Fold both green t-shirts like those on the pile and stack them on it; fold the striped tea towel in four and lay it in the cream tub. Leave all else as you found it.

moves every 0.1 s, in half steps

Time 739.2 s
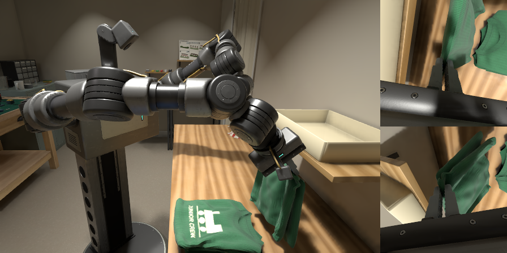C519 R568569366563572528426567494007e459520360 L565570402546587481411545493006e535492473

hold
hold
hold
hold
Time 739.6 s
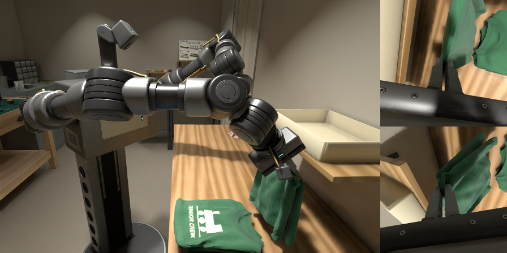C519 R568569366563572528426567494007e459520360 L565570402546587481411545493006e535492473

hold
hold
hold
hold
hold
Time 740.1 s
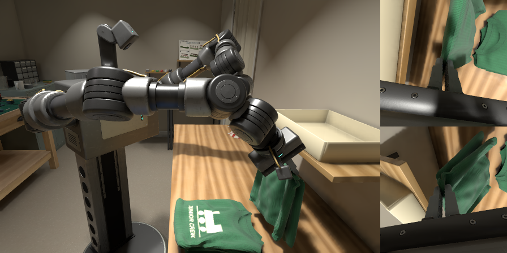C519 R568569366563572528426567494007e459520360 L565570402546587481411545493006e535492473

hold
hold
R482508499 L482508499
R464516498 L464516498
R450520495 L450522497500502498500
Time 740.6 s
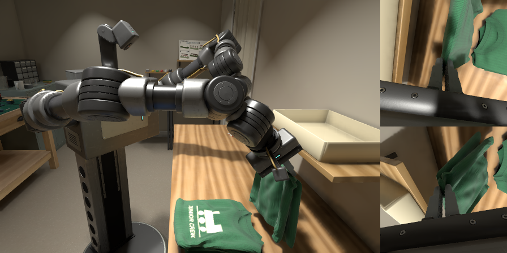C519 R566571366563573527426567494007e457520356 L562571402546587481411545493006e534492472

R446518495 L446518495
R446516497e453490451 L448518497
R448514499 L448516497
R448512497 L448514497
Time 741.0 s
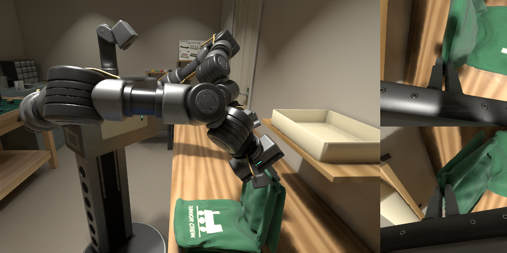C519 R556574366563572527426567494007e447518347 L553575401546586481412546493006e532492469

R446512497500498500500 L446510497
R446512495 L446510497500500498500
R448512497 L446512497e473492474
R450514497 L448516497e473492474
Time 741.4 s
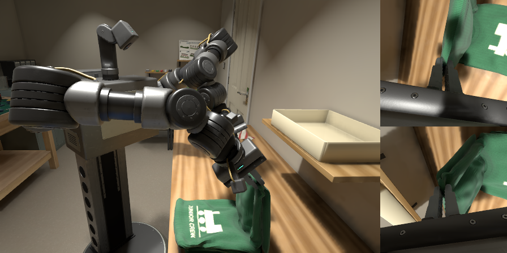C519 R546576365563572528426567494007e439518339 L542577400547586481412547493006e529491465

R450516499 L450518497e467488474
R450520497 L452520497e464486472
R450522495 L452522499e464490472
R450526495 L450524497
